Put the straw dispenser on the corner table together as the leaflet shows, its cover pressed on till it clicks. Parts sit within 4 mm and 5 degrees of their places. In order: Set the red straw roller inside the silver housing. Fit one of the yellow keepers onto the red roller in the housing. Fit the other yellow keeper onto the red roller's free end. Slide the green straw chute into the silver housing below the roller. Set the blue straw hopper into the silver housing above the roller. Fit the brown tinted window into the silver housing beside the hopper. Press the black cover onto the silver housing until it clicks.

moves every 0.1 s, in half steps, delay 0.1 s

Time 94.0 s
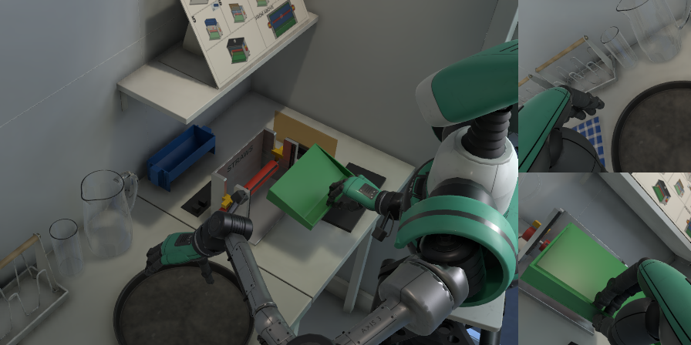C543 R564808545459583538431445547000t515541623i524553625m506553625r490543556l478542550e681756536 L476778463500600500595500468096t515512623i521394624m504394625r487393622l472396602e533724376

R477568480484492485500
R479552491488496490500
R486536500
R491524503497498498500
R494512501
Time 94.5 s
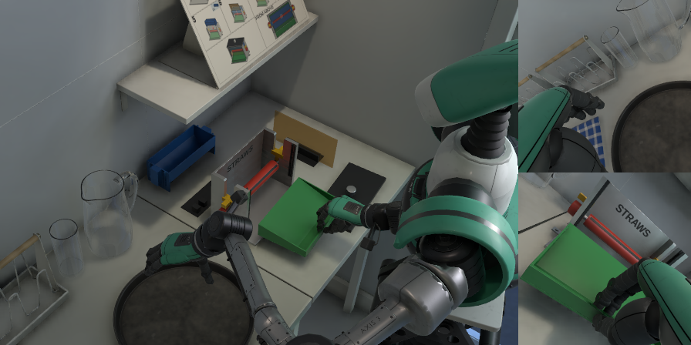C543 R560825541469592524422461549000t515541623i523553625m506553625r490543556l478542550e674763536 L476779463500600500595500468096t515512623i521394624m504394625r487393622l472396602e533724376

hold
hold
hold
hold
R497500505501500498500
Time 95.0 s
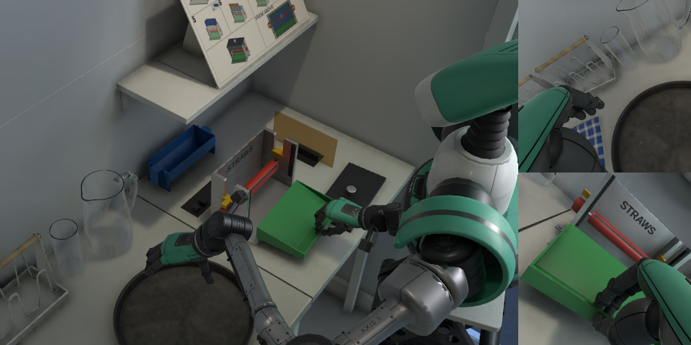C543 R559827541469592523422462549000t515541623i523553625m506553625r490543556l478542550e673764536 L476778463500600500595500468096t515512623i521394624m504394625r487393622l472396602e533724376

R492504512501500496500
R491506513501500496500
R492506512501500496500
R496502507
hold
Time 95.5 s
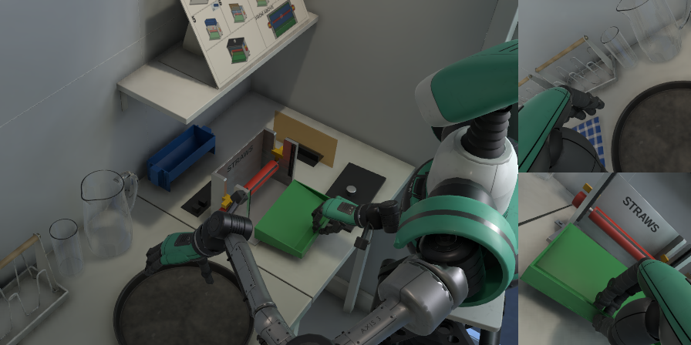C543 R558829543473593523420465549000t515541623i523553625m506553625r490543556l478542550e670765537 L476779463500600500595500468096t515512623i521394624m504394625r487393622l472396602e533724376

R500498500
hold
hold
R500500500499500502500
R498500499i494476486m498477483
R493500503
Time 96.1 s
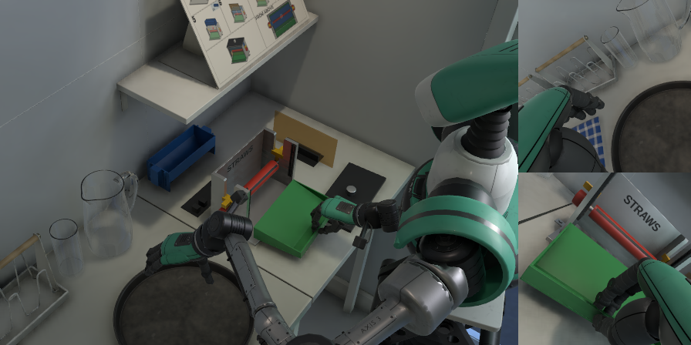C543 R557829543473594522420465549000t515541623i523553625m506553625r490543556l478542550e670765537 L476779463500600500595500468096t515512623i521394624m504394625r487393622l472396602e533724376

R487498508e488506514
R489498509e490506515
R492498509e495504508
R498498511e499500504
R502498511e501496506
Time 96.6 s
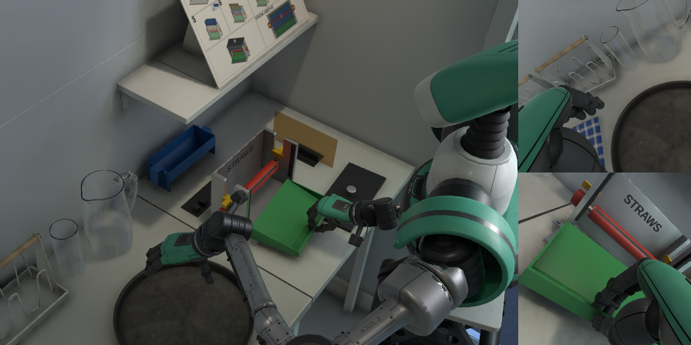C543 R555829546473594523420465549000t515540623i524552625m507553625r490543556l478542550e668766540 L476779463500600500595499468096t515512623i521394624m504394625r487393622l472396602e533724376

R503498509e502496504
hold
R491498503500504500500
R479498503500508500500
R470498502502510501500
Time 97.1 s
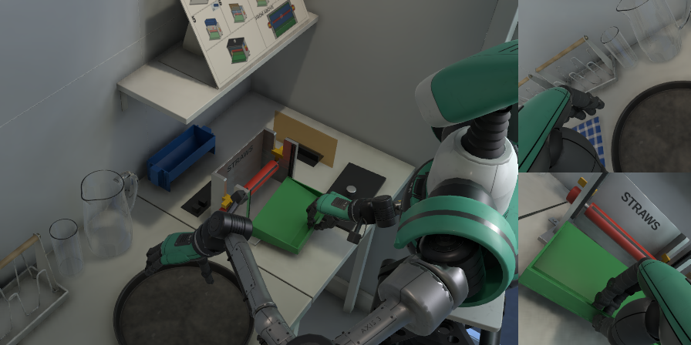C543 R553829547473594523422465551000t515540623i524552625m507553625r490543556l478542550e667768539 L476778463500600500595500468096t515512623i521394624m504394625r487393622l472396602e533724376

R470498502502510501500
R475498505t506530485i494478487m497477482
R480498508
R483498511t509532485i494480489m497476482
R485498509501498503500
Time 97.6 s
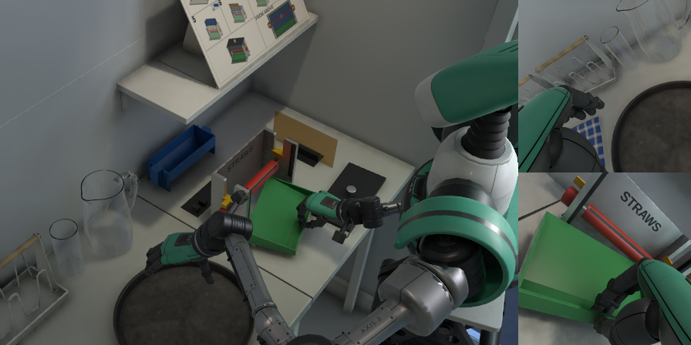C543 R548829549475594524424465555000t512539624i523549624m507554625r490543556l478542550e662772537 L476778463500600500595500468096t515512623i521394624m504394625r487393622l472396602e533724376

hold
Rt511534483i495483490
R496496499500500500500
hold
hold
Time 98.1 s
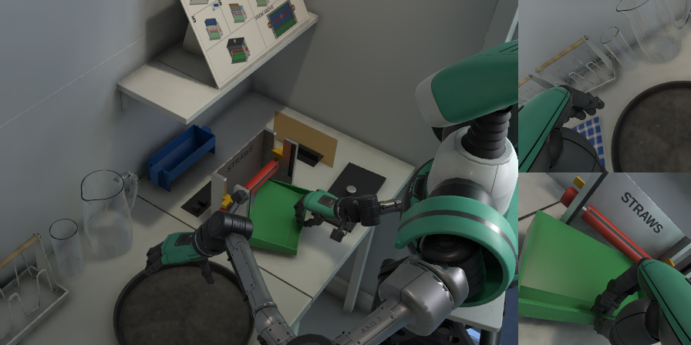C543 R547829550475594524423465554000t511538624i522548624m507554625r490543556l478542550e661772538 L476778463500600500595500468096t515512623i521394624m504394625r487393622l472396602e533724376

R504496493t513534483m497475481
R512496489501498503500
R522498485501496503500
R526498486500496500500
R529498485500496500500
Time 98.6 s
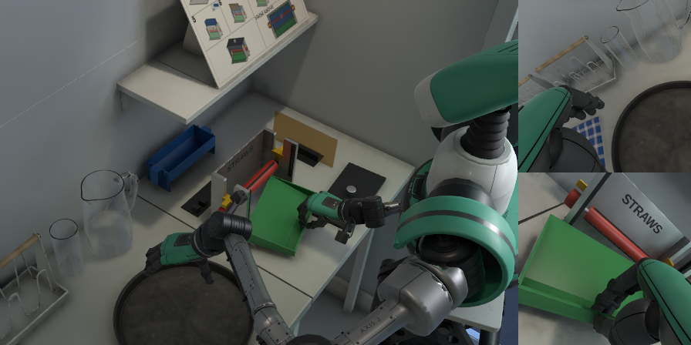C543 R550829547473593524422465552000t513539624i523550624m507554625r490543556l478542550e663770538 L476779463501600500595499468096t515512623i521394624m504394625r487393622l472396602e533724376

R527498484t510533483i495479488
R527498484501496503500e523482505
R525498483500496500500
R523498487500496500500
R518498490
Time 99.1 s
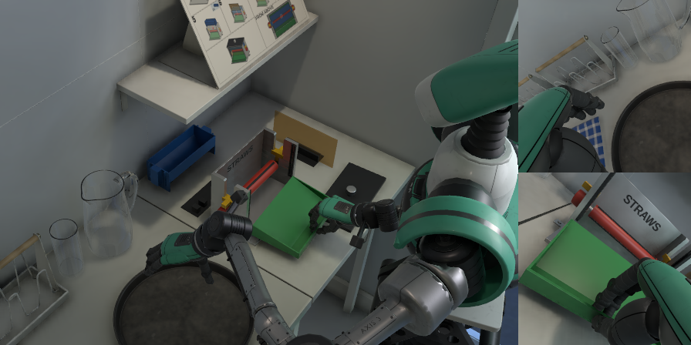C543 R557829543473594522421465550000t515539624i523552625m506552624r490543556l478542550e669766538 L476778463500600500595500468096t515512623i521394624m504394625r487393622l472396602e533724376

R511498495502498501500
hold
hold
hold
R499498502498500499500
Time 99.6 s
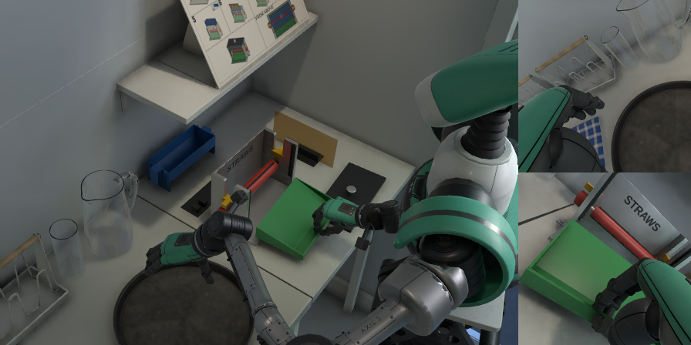C543 R558829542472593522420465549000t515539624i523552625m506552624r490543556l478542550e671765538 L476779463500600500595500468096t515512623i521394624m504394625r487393622l472396602e533724376

R496498502495500497500
R495496504495500497500
R495496504496500495500
R495496504494500494500
R495498504494500494500m498478483
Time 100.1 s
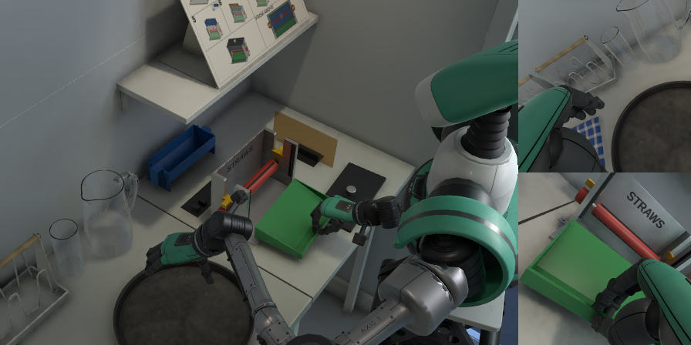C543 R558829543476595519419470550000t515539624i523552625m506552624r490543556l478542550e670765540 L476778463500600500595500468096t515512623i521394624m504394625r487393622l472396602e533724376

R496498502495500497500
R498498503497502498500
hold
R500498500500500500500
hold
